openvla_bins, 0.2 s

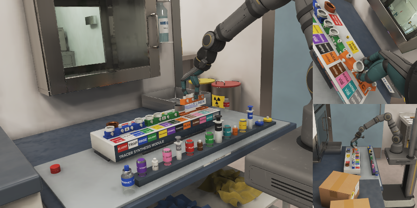R 130 -28 1024, 14 97 19, -80 -1 61, 14, tips 13 21 105, 19 48 106, 5 48 105. Base. Camera 1145, -7 -97 -25

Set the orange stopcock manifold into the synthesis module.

130 131 135 130 153 134 1 127 128 128 128 128 128 128 128 128 128 128 128
